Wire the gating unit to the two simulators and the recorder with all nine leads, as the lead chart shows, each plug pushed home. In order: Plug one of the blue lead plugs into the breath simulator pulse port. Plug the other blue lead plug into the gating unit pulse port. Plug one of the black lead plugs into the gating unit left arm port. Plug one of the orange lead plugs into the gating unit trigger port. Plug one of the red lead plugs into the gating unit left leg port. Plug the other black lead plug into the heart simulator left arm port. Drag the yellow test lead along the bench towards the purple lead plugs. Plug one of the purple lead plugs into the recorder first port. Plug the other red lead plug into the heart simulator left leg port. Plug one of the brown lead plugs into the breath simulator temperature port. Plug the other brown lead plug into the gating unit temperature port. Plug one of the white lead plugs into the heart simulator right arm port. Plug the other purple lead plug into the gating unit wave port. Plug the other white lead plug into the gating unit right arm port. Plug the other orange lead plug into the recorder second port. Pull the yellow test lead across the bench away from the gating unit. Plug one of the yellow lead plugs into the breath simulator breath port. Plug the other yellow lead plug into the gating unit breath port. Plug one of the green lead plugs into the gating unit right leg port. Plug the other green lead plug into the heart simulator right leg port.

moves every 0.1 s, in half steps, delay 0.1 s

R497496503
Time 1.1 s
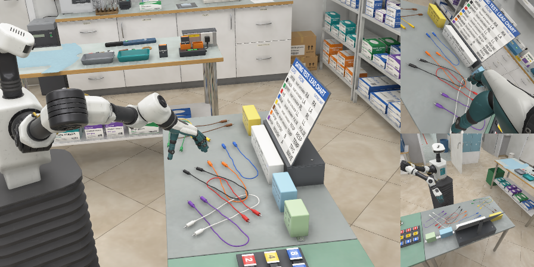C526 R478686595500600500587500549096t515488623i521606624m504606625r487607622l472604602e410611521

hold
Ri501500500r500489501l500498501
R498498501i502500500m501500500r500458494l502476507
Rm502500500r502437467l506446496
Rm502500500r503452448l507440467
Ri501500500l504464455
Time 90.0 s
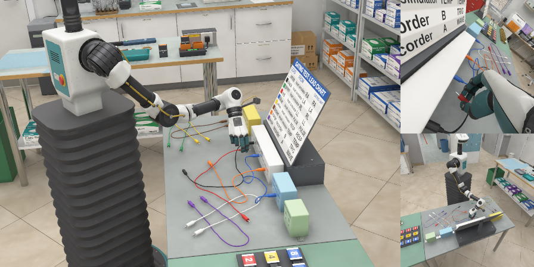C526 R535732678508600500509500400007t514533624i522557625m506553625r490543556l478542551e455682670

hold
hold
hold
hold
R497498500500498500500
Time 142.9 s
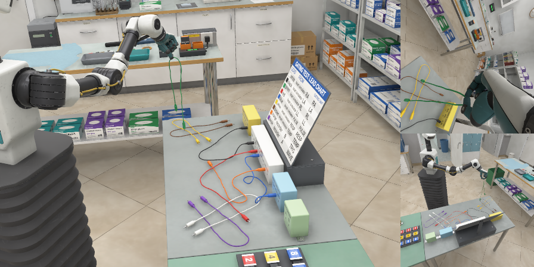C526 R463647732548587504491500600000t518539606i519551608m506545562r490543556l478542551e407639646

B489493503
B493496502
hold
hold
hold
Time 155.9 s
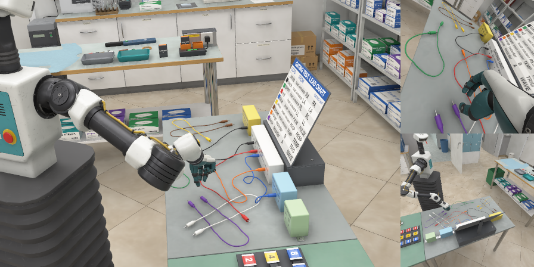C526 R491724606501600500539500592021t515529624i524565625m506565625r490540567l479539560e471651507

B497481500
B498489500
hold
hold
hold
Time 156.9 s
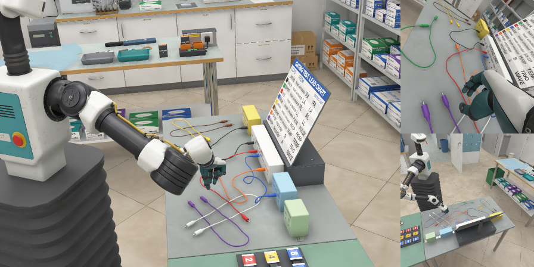C526 R497724603501600500539500592021t515529624i524565625m506565625r490540567l479539560e476650504

hold
R495500497501512502500
R492502491503526503500
R491506487502540506500
R491506487502550506500
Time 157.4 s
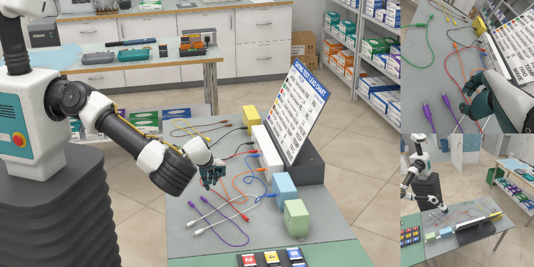C526 R496724601499600501550500587021t515529624i524565625m506565625r490540567l479539560e472654503

R491508489505556506500
R491510489505554506500
R491512492504542505500
R493514495501530502500
R496510498500516500500
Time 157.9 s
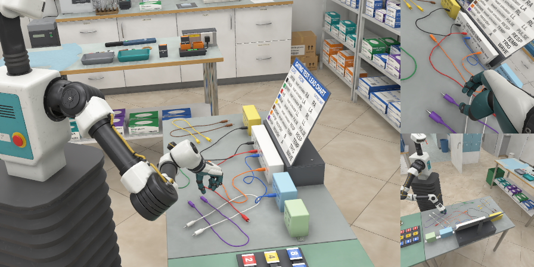C526 R494727598495600506581500559021t515529624i524565625m506565625r490540567l479539560e457671503

hold
hold
R498498501
hold
R494502508
R484508524500502500500
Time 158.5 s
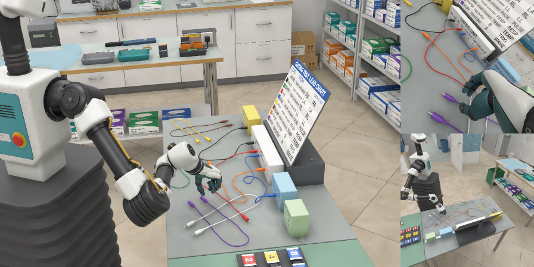C526 R494728598496600506583500555021t515529624i524565625m506565625r490540567l479539560e455674503

R479520531
R481530530500502500500
R487536519
R492534509
R497528503
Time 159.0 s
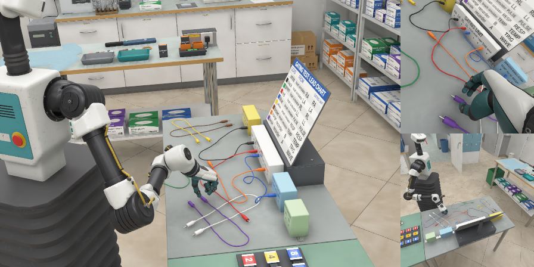C526 R491735603495600507584500554021t515529624i524565625m506565625r490540567l479539560e441687512

R498522501
R498514501
hold
R498500501
hold
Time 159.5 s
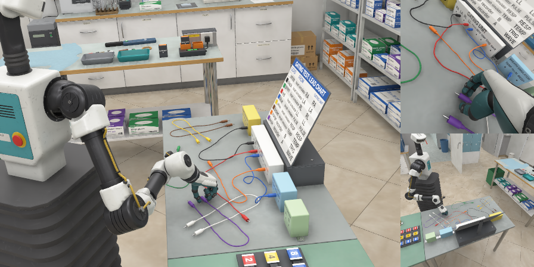C526 R490739603496600507584500554021t515529624i524565625m506565625r490540567l479539560e439688513

Rm500500501
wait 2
R500500503t500504500i500496500m500495500
hold
Rt500504500i500495500m500495500
Rt500504500i500495500m500496500
Rt500504500i500495500m500496500
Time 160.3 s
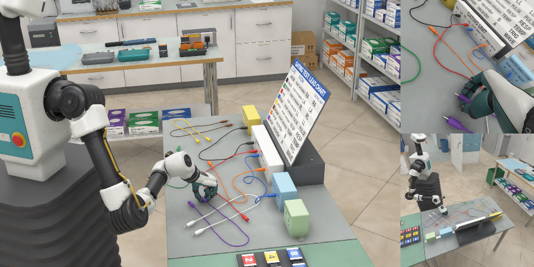C526 R491739603496600507584500554012t515533624i524560625m506559625r490540567l479539560e439688513

Rt500499500i500495500m500501500
Rt500505498i500498499m500499499r500500499l500500499
Rt501514495i499495497m500495497r500500497l500500497
Rt502522492i498492496m499491496l501500497
Rt503522492i498491496m499490496r500500497
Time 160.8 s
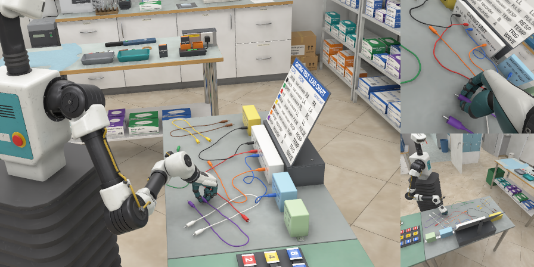C526 R491740603496600507584500554008t515535624i524557625m507558624r490540565l478539558e439688513

Rr500500497l501501498
Ri498490497r500500497l501500498
Rt503520492r500500497l500500498
Ri498490496r500500497l500500498
hold
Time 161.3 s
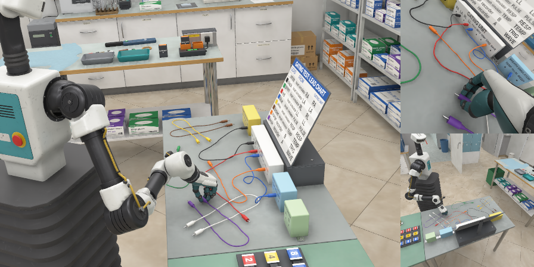C526 R491739603496600507584500554007t515536624i524557625m506558625r490540560l479540555e439688513

Rr500501497l500501498
R500492500
R503478497
R513464491500504500500r499501499l500501499
R527454479500508500500
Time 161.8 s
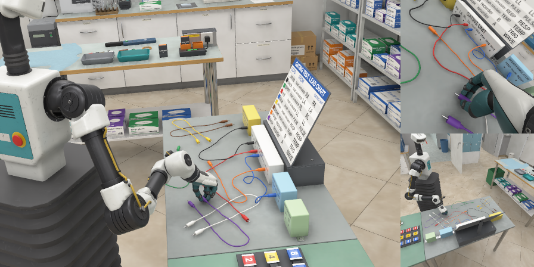C526 R491737603496600507584500554007t515536624i524557625m506558625r490541557l479541552e443686511

R539456466500522500500
R548462458500540500500r500502499l500500499
R553470457500556500500
R553476457499562498500
R550482459497564500500
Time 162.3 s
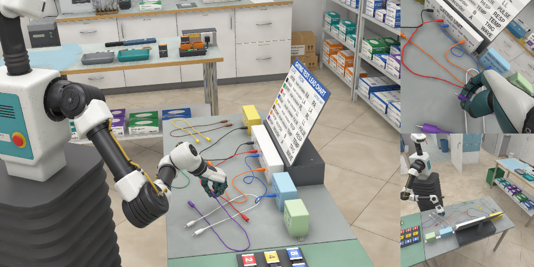C526 R503728593497600508597500526007t515536624i524557625m506558625r490543556l478542551e457673505

R547486462497564500500
R545490463500564500500
R544492465500564500500
R544494465499564498500
R544494465497564500500
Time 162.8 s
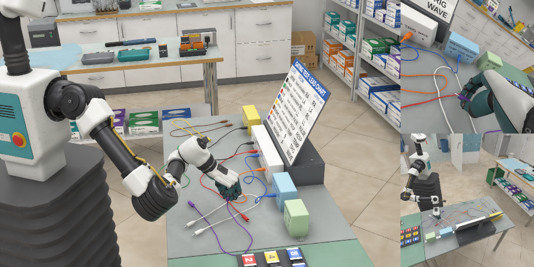C526 R515726583502600508596501471007t515536624i524557625m506558625r490543556l478542551e462674511

R544496465497564500500
R544496465498564501500
R544498465500564500500
R545500466499564498500
R546502465499562498500
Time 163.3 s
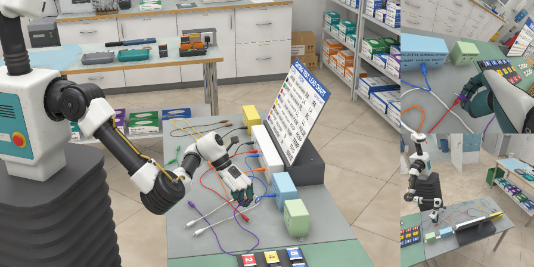C526 R526726574506600506566501425007t515536624i524557625m506558625r490543556l478542551e466675521

R546504465500562500500
R552506460500562500500
R557512459498562501500
R557518461497550500500
R547526472499530498500t502519493m500490495
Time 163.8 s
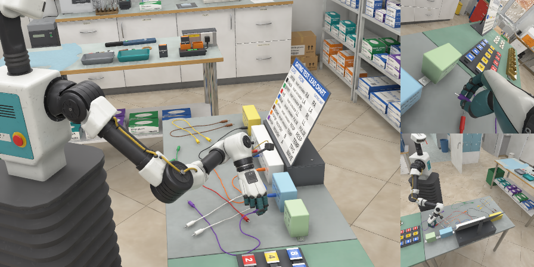C526 R540729564507600502518501402007t515536624i524557625m506558625r490543556l478542551e472674536

R532522482499512498500
hold
hold
R497496500
hold
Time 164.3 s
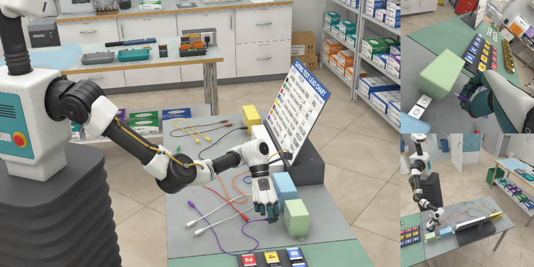C526 R546733561507600501509500400007t515536624i524557625m507557625r490543556l478542551e472675541

hold
hold
hold
R500496500
R506498500500500503500
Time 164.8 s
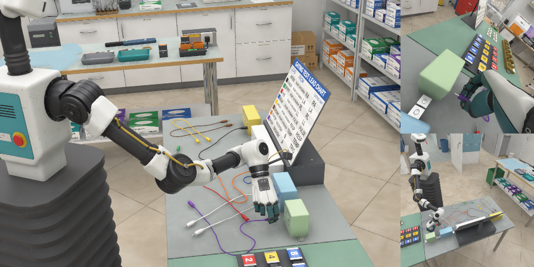C526 R546733561507600501509500400007t515536624i524557625m507557625r490543556l478542551e472675541

R508498501
R510498502500500503500
R510496502
R508496501
R508496501
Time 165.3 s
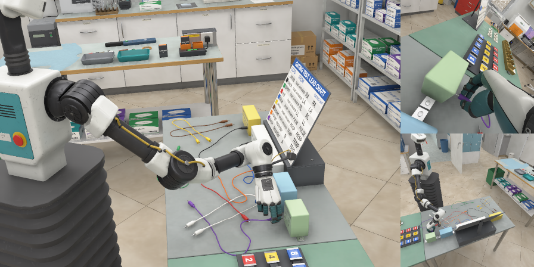C526 R549733561505600501509500400007t515536624i524557625m507557625r490543556l478542551e473674546

R508496501
R508496503
R508496503
R508494503
R508494503
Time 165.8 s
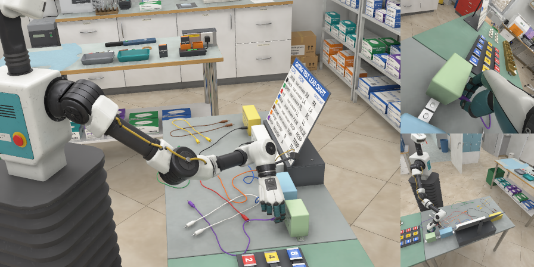C526 R551733561505600500509500400007t515536624i524557625m507557624r490543556l478542551e474673551

R510494502
R510496502
R507496502
hold
R503494503
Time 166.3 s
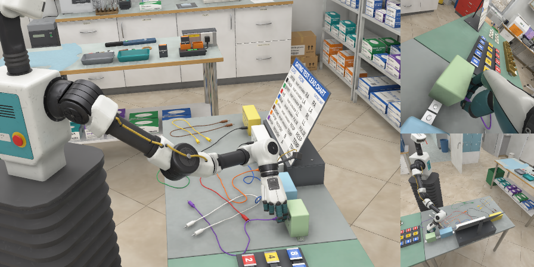C526 R553733562505600500509500400007t514536624i524557625m507557624r490543556l478542551e475672553

hold
hold
R500496503t502512496i499494498m499494497
R498498501t500502500i500499500m500499500
R492498499502500496500t500498500i500502500m500502500
R483500499501500492500t500497500i500503500m500503500
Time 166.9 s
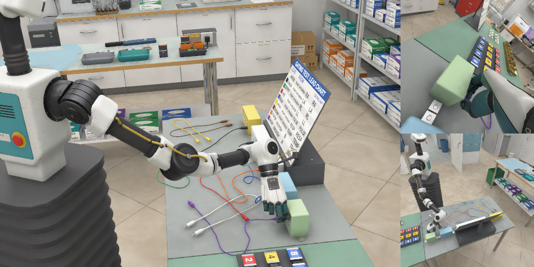C526 R553733562505600500509500400009t514534624i524558625m507558625r490543556l478542551e475672552

R480502499501500489500
R480500499501500492500
R487496498
R493496498m500501500r500498503l500499503
Ri500501500r500499503
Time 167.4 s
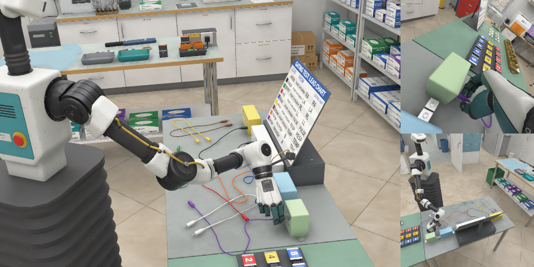C526 R550734561512599501509500400014t515532624i524561625m507560625r490543556l478541551e472675545

Rm500501500r500498506l501498506
Rr500499505
Rr500499505l501499504
Rr500500502
R496494501r500500502l500500502
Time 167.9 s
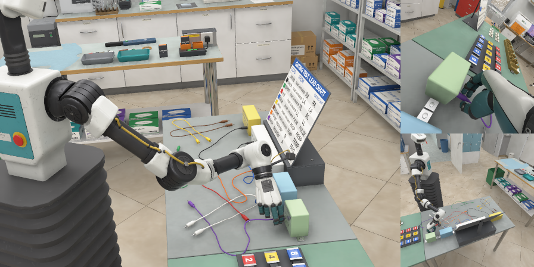C526 R550734561511599501509500400015t515532624i524562625m507562625r490541564l479539558e472675545

hold
R494494500
Rr500500501
hold
Ri500501500
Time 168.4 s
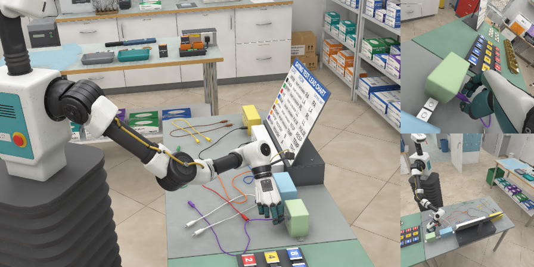C526 R550734561511599501509500400015t515532624i524562625m507562625r490541566l478539560e472675545

Rt500504500i500496500m499496500
R500496500
Rt500504500i500495500m500496500
Rt501499500i499500500m500496501
Rm500496501
Rm500495500
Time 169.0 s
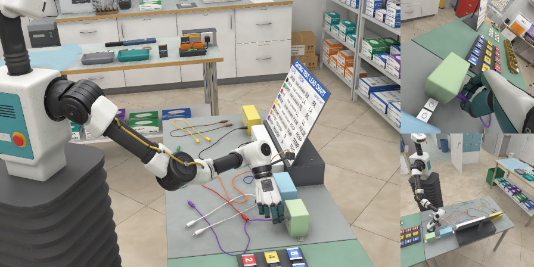C526 R550734561511599501509500400010t514533624i523559626m506556626r490541566l478539560e473675545

Rt501507498i500496499m500498498
Rt502519494i499491497m499494496r500500498l501500498
Rt503529488i498486495m499489493r500500497
Rt504530487i498485494m499486493r500500497l501500497
Rr500500497
